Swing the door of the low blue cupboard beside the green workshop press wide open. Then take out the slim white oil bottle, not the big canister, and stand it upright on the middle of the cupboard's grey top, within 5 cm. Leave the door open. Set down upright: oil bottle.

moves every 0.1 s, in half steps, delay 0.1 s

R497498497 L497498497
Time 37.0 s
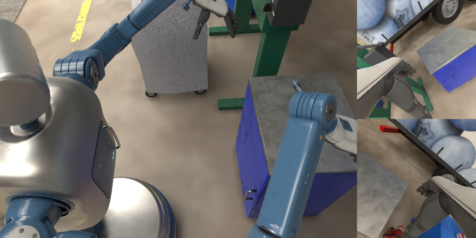C556 R597692345500600500600500501136t521485675i530648677m506649678r482650673l460647646e519678253 L525693492500600499400500499136t521515675i530352677m506351678r482350673l460353646e410701505

L499508486498498499500t500497501i500503501m500504500r500504500l500503501
L503526466497492497500t500493501i500507501m500507500r500507500l500505503
L506546445495488496500t500490501i500510501m500510500r500510500l500506504
R498496499 L508560431494484495500t500490500i500510500m500510500r500510500l500506503
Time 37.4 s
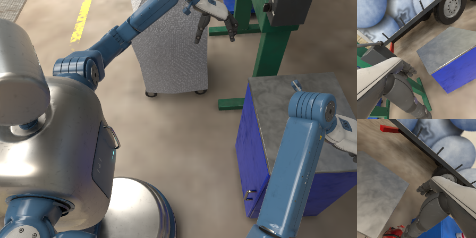C556 R597692345500600500600500501136t521485675i530648677m506649678r482650673l460647646e519678253 L525697488501600498400501495131t521510677i530358678m506357678r482356673l460357648e410704504

L508570421492482494500t500490500i500509500m500510500r500510500l501506503
L508572418492482494500t500490500i500509500m500510500r500510500
L508570418492482494500t500490500i500510500m500511500r500510500l500505502
L508570418491482495500t500490500i500510500m500511500r500510500l500506503
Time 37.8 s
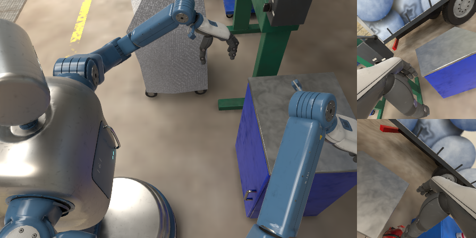C556 R597692346500600500600500501136t521485675i530648677m506649678r482650673l460647646e519677253 L528712472505600493402504482104t522496677i530371678m506370678r482370673l461364651e408715498

L508572418491482495500t500490500i500510500m500511500r500511500l500507503
L508572418492484494500t500489500i500510500m500510500r500511500l501508502
L508572418492484494500t500490500i500510500m500510500r500511500l500509501
L508572418491482492500t500490500i500511500m500510500r500510500l500509500
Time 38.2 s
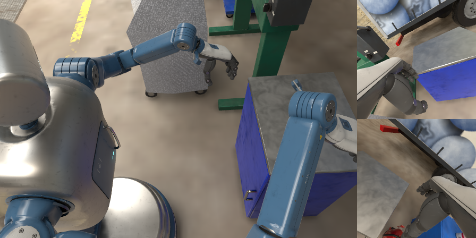C556 R597692346500600500600500501136t521485675i530648677m506649678r482650673l460647646e519677253 L531728455510599489405506468077t522483677i530385678m506385678r482384673l461375655e407726490

L508570418491482492500t500491500i500511500m500511500r500510500l500509500
L508570418492482494500t500491500i500506500m500505500r500505500l500509500
L510570420491482495500t500493500i500505500m500505500r500505500l500509500
L511572418491482495500t500498500m500503500r500504500l500505500
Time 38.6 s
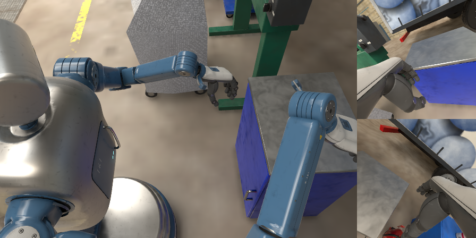C556 R597692346500600500600500501136t521485675i530648677m506649678r482650673l460647646e519677253 L533744438516598485411507455054t522471677i530396678m506396678r482395673l461387655e407740477

L508572418492482494500t500501500m500501500r500503500l500505500
L508572418492482494500t500493499i500505499m500502500l500505500
L508572418492482494500t500499500i500501500m500501500l500501500
L510572420492482494500t500498500i500501500l500502500e492548413
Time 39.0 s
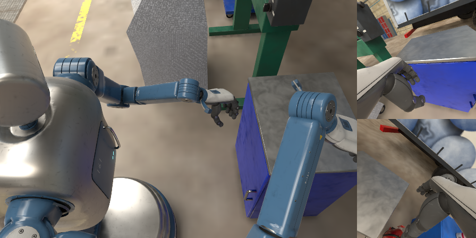C556 R597692346500600500600500501136t521485675i530648677m506649678r482650673l460647646e519677253 L536760421522596481418507443045t522467676i530401678m506399678r482398673l461394655e406753459

L510572420492482494500t500502500i500498500l500501500e491542411
L510572420491480495500t500501500e489538407
R498498499 L510572420491480495500e489536404
L510574420492482494500e489532404
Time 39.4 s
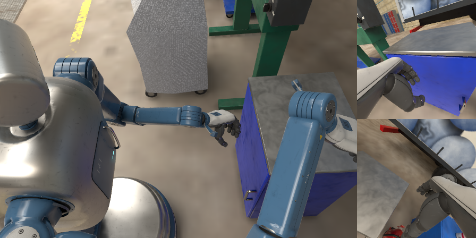C556 R597692346500600500600500501136t521485675i530648677m506649678r482650673l460647646e519677253 L539776404528594479428506431047t521468676i530399678m506399678r482398673l461395655e403762440

L511576421492482494500e489526407
L513576422492482494500e495518418
L514578423492480494500e516508459
L517580426492480494500e535502490
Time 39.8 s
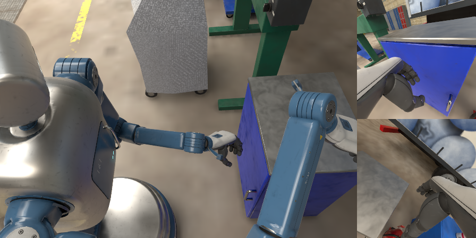C556 R597692345500600500600500501136t521485675i530648677m506649678r482650673l460647646e519677254 L542792387534591478438505422048t521468676i530399678m506399678r482398673l461395655e401767422

R498498499 L521582431491482495500e547500497
L521584434491482495500e548502486
L524584440491482495500e559500492
L528584448491484495500e568496497
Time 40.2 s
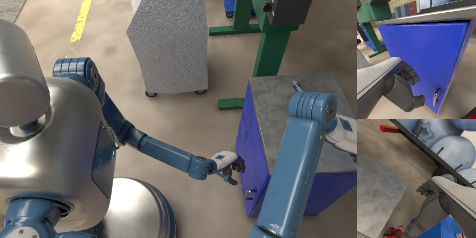C556 R597692345500600500600500501136t521485675i530648677m506649678r482650673l460647646e519677253 L547810372541589479450503414048t521468676i530399678m506399678r482398673l461395655e409768419

L527572465493486496500e562494497
L522554480494490498500e552492500
L515530492497494500500e539494504
hold
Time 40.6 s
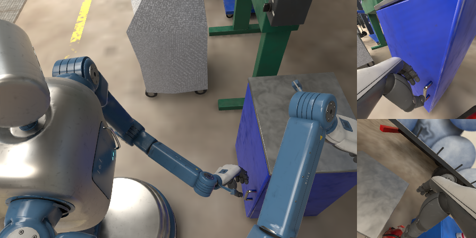C556 R597692345500600500600500501136t521485675i530648677m506649678r482650673l460647646e519677253 L553824366546586480459501409048t521468676i530399678m506399678r482398673l461395655e420767418

L498500499
hold
hold
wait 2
L500496500
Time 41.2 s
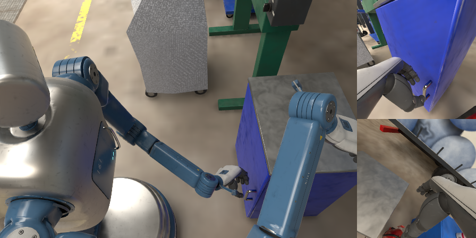C556 R597692345500600500600500501136t521485675i530648677m506649678r482650673l460647646e519677253 L553825366546587480459500409048t521468676i530399678m506399678r482398673l461395655e423767418

hold
hold
L500500500
L508516496t500497500i500503500m500504500r500504500l500504500
L519536493t500496500i500504500m500505500r500505500l500505500
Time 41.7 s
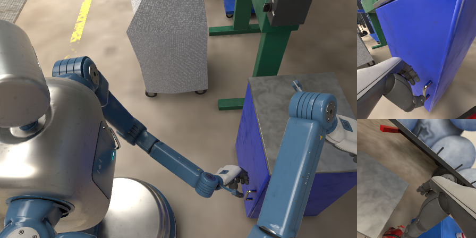C556 R597692345500600500600500501136t521485675i530648677m506649678r482650673l460647646e519677253 L553825366545587480459500409048t521468676i530399678m506399678r482398673l461395655e423767418

L525548489t500496500i500504500m500505500r500505500l500505500
L526550491t500496500i500504500m500505500r500505500l500505500e530496476
L523544491t500497500i500504500m500505500r500505500l500505500e531496479
L519536493t500497500i500504500m500505500r500505500l500505500e525496482
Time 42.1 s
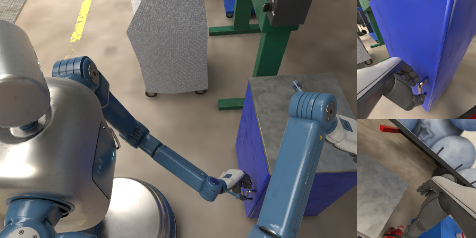C556 R597692345500600500600500501136t521485675i530648677m506649678r482650673l460647646e519677253 L558835364545587480459500409037t522463676i530404678m506405678r482405673l461401655e427767414

L509518495t500496500i500505500m500505500r500505500l500505500
Li500505500m500505500r500505500l500505500
Lt500496500i500505500m500505500r500505500l500505500
Lt500496500i500505500m500505500r500505500l501505500
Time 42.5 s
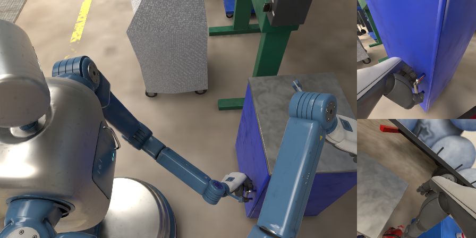C556 R597692345500600500600500501136t521485675i530648677m506649678r482650673l460647646e519677253 L561840363545587480459500409027t522459676i530410678m506412678r482411673l460408655e430766411

L500498500t499496500i500505500m500505500r500505500l501505500
Lt499496500i500505500m500505500r500505500l500505500
Lt500496500i500505500m500505500r500505500l500505500
Lt500495500i500505500m500505500r500505500l500505500
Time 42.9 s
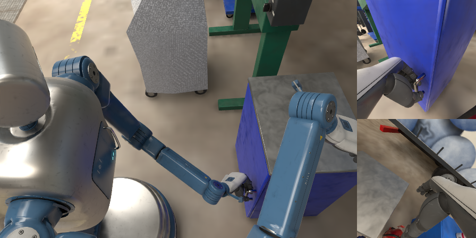C556 R597692345500600500600500501136t521485675i530648677m506649678r482650673l460647646e519677253 L561840363545587480459500409015t521454677i530417678m506419678r482418673l461415655e430766411

Lt500495500i500505500m500505500r500505500l500505500
Lt500501500i500505500m500500499r500505500l500505500
Lt500501500i500505500m500500499
Lt501486496i500505498m500505498r500504500l500504500
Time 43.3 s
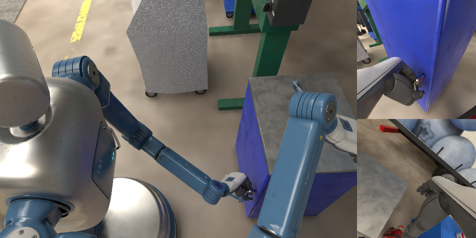C556 R597692345500600500600500501136t521485675i530648677m506649678r482650673l460647646e519677253 L561840363546587480459500409008t521452677i530423678m506422679r482424673l461422655e430766411

Lt502474492i499510495m500509497
Lt503467487i499512493m501511495
Lt503472489i499508496
Lt503471488i499508496m501513494
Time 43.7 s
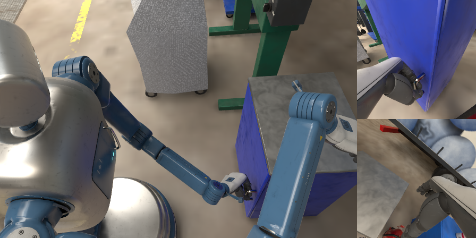C556 R597692345500600500600500501136t521485675i530648677m506649678r482650673l460647646e519677253 L561840362545587480459500409001t522448676i529430675m506421678r482428673l461425655e430766411

L497496503
L482496506498502499500
L462496508498506499500t502472489
L440496513500508500500
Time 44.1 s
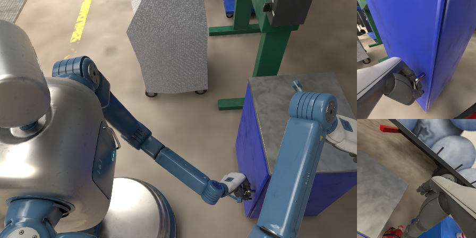C556 R597692345500600500600500501136t521485675i530648677m506649678r482650673l460647646e519677253 L559840363545587479458500409000t522447676i529429675m506421678r482428673l461426655e429766412

L423498517500512500500e442502553
L406498523498514499500e430496572
L396498531498516499500e421490582
L392498535498518499500t502471489i500509497m501515494e418482585
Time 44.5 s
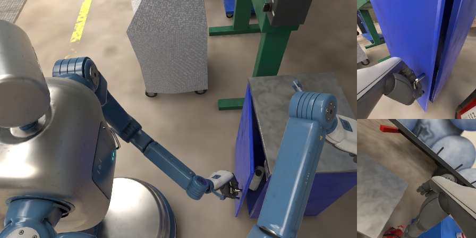C556 R597692345500600500600500501136t521485675i530648677m506649678r482650673l460647646e519677253 L542840365543587475450500413000t522447676i529430675m506421678r482428673l461426655e416767422

L394498539497518500500e422476591
L396498546499518502500e426468592
L398500550500518500500e429460594
L399500556498518499500e435450597
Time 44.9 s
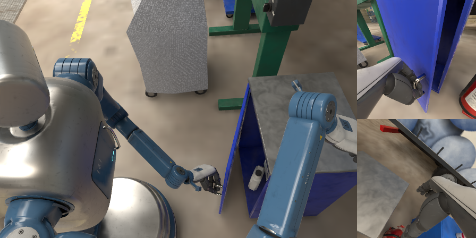C556 R597692345500600500600500501136t521485675i530648677m506649678r482650673l460647646e519678253 L520840373539587470439500421000t522447676i529431676m506421679r482428673l461426655e399762440

L400500560497518500500t502470488m501516492r500502500l500502500e439442598
L405500564499518502500e446436596
L408500567499518502500e453430594
L411500572499518502500e459424593
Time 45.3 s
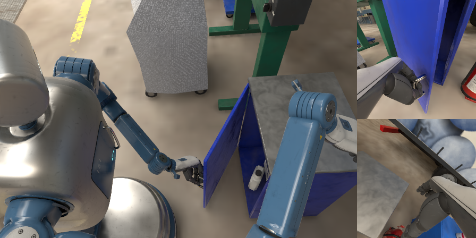C556 R597692346500600500600500501136t521485675i530648677m506649678r482650673l460647646e519677253 L499840385536587465429501429000t522447676i529431675m506421679r482430673l460427655e386751460

L413502576499518502500e464418590
L418502580500518500500e471416585
L421502582500518500500t501472489i499510496m500517492e477412580
L425502586499518502500e483412574
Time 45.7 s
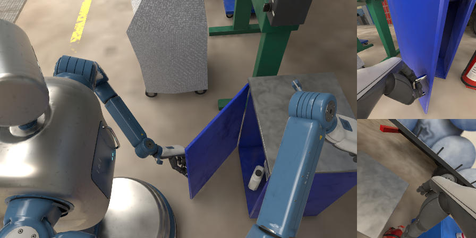C556 R597692346500600500600500501136t521485675i530648677m506649678r482650673l460647646e519677253 L482839401531587461421501439000t522446676i529431676m506421679r482430673l460428655e377734478

L427504590499516502500e488410568
L432504594499516502500
L436504595499518502500
L442504598499518502500
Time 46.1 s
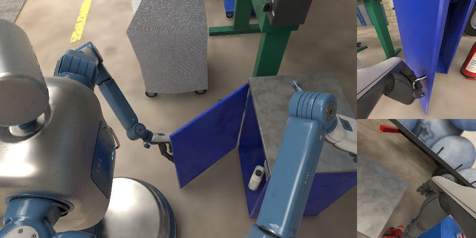C556 R597692345500600500600500501136t521485675i530648677m506649678r482650673l460647646e519677253 L468839420526586457413501450000t521446676i529431676m505421679r482430673l460428655e374715492

L446506596500516503500e501430540
L461506569500512503500
L476506538m502518491
L483506520497502503500
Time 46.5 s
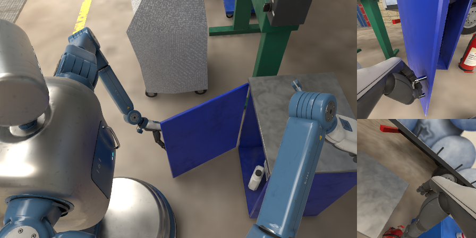C556 R597692345500600500600500501136t521485675i530648677m506649678r482650673l460647646e519678253 L460839437521587455409501460000t521445676i529431676m505421679r482430673l460428655e373701501

L483504520499502504500
L483504520500504503500
L485506518
L485506518499502502500
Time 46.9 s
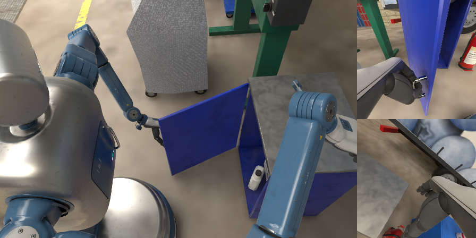C556 R597692346500600500600500501136t521485675i530648677m506649678r482650673l460647646e519678253 L458839441520587454408501462000t522445676i529431676m506421679r482430673l460428655e374698502

L489506509496504502500e475506489
L495506503496504502500e426526464
L489504517499502502500e384538437
L493506520502502501500e376550417
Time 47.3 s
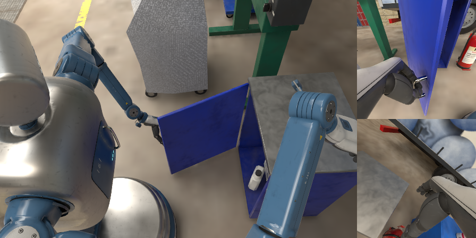C556 R597692346500600500600500501136t521485675i530648677m506649678r482650673l460647646e519678253 L458839443518586452407500464000t522446676i529431676m506421678r482430673l460428655e367698500

L503508513e386564402
L505506507500500500500e398574389
L496504517501500498500e406570382
L485502524e418562382
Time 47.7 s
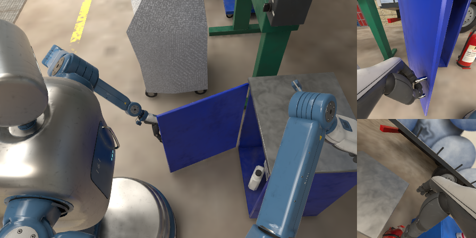C556 R597692345500600500600500501136t521485675i530648677m506649678r482650673l460647646e519678253 L457839447517586453406500466000t522447676i529432676m506424677r482430673l460428655e344709482

L485502521500500500500e450544417
L490502515e479524456
L492504509e494512482
L492502509499502502500e497510487
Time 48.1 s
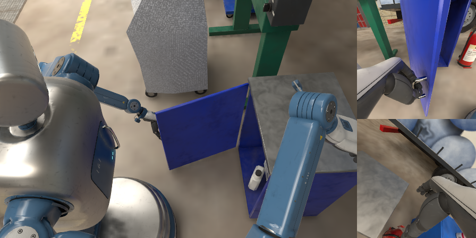C556 R597692345500600500600500501136t521485675i530648677m506649678r482650673l460647646e519678253 L455839451517587453406501467000t522446676i529431676m506423677r482430673l460428655e332717465

L491502511
L493504512
L492504509
L492504509499502502500
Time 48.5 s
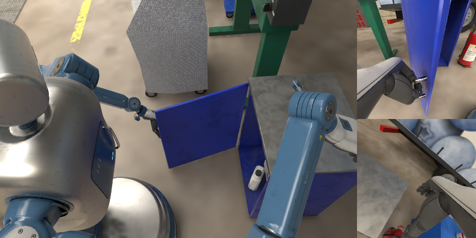C556 R597692346500600500600500501136t521485675i530648677m506649678r482650673l460647646e519678253 L454839453517587453405501468000t522446676i529431676m506423677r482430673l460428655e331719462

L492504509
L492502509
L492504509499502502500
L491504511
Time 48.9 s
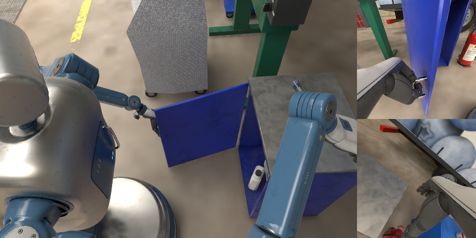C556 R597692345500600500600500501136t521485675i530648677m506649678r482650673l460647646e519678253 L454839455516587452405501469000t522446676i529431676m506422678r482430673l460428655e331719461

L491504511
L491504511500502503500
L488504539500506503500
L483504580499512502500
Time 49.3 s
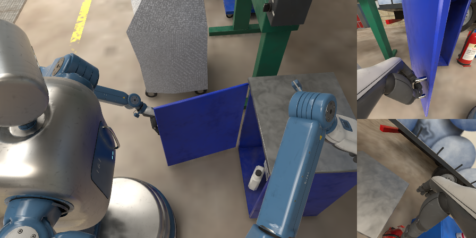C556 R597692345500600500600500501136t521485675i530648677m506649678r482650673l460647646e519678253 L453839458515587452404501471000t522446676i529431676m506422678r482430673l461428655e331720461

L483506608499516502500e534520515
L489506613499518502500e549520528
L493506614500518503500e561516543
L499508614500518503500e571514552
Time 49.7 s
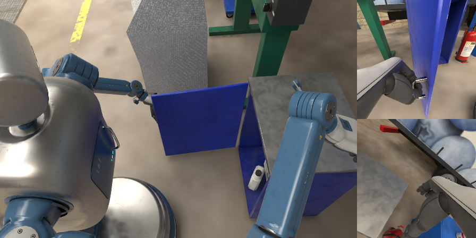C556 R597692345500600500600500501136t521485675i530648677m506649678r482650673l460647646e519678253 L451839480510586451402501482000t522446676i529431676m507422678r482430673l461428655e337723464

L504508610502518504500e582512555
L508508606502516504500e587510555
L508508590502514504500e581508547
L506508568502510504500
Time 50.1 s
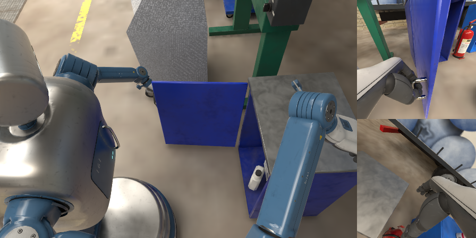C556 R597692345500600500600500501136t521485675i530648677m506649678r482650673l460647646e519677253 L453839502505586450400502494000t521446676i529431676m507422677r482430673l461428655e352726474

L499506536501506506500
L494506513
hold
hold
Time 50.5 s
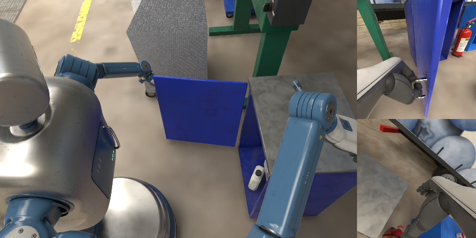C556 R597692345500600500600500501136t521485675i530648677m506649678r482650673l460647646e519678253 L455839509502586450400501499000t521445676i529431676m507422678r482430673l461428655e361726479

Lt502476491i500509496m500513495
L490504499t501489496i500504498m500507497
Lt500501500i499500500m500501500
L490502499i499500500m500501500r500499500l500499500
Lt500501500i500499500m500501499
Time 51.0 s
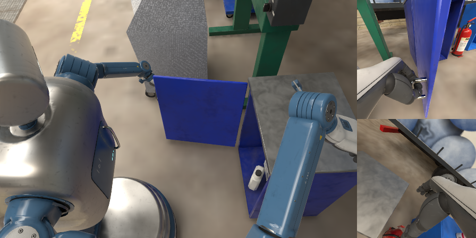C556 R597692345500600500600500501136t521485675i530648677m506649678r482650673l460647646e519678253 L455839509501587450400501499000t521446676i529430676m506420678r482430673l461428655e361726479

L495496503t500501500m500502499r500498500l500498500
L495494527t500501500i500498500m500502498r500497500l500497500
L494490560t500505500i500493501m500499498r500493500l500493500
L487486593t500509500i500485501m500495498r500491499l500489500
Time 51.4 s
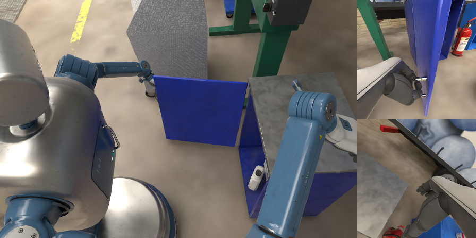C556 R597692345500600500600500501136t521485675i530648677m506649678r482650673l460647646e519678253 L454839511501586450400500498005t521448676i529428676m506415680r482428673l461425655e362725480

L468484607501500498500t500511500i500482500m500495496r500485500l500485500
L422484578505498494500t501512501i499484498m500496495r500482500l498483500e508494506
L377488525505496488500t501511500i499492496m500491499r500488500l500485500e440496476
R495496496 L362506468506494487500t500511500i500491500m500491501r500487500l501486500e394502446
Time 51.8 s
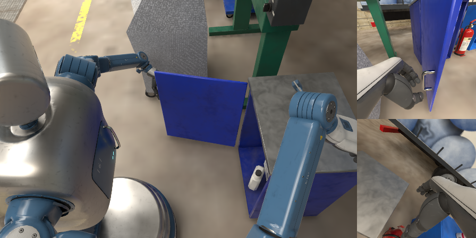C556 R598692346500600500600500501136t521485675i530648677m506649678r482650673l460647646e519678253 L447836529503587450400503498034t521460676i529404677m506406677r482411672l460408655e370724484

L376520436505492488500t500511500i501494501m500491501r500486500l501488500e390510429
L403536406505488491500t500511500i500495501m500490501r500486500l500488500e396518413
L425548388504484493500t500511501i500492501m500490501r500488500l500490500e403522398
L437552379505484494500t500511500i500490500m500490500r500489500l501492500e415524390
